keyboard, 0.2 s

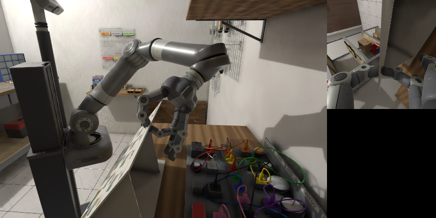R -44 224 463, -68 64 -37, 71 70 -9, 0, tips 0 -14 158, 30 96 176, 0 9 160, -30 94 176. Base. Camera 1336, 0 34 94, 100 0 0

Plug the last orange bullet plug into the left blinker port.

> d3 w4 l1
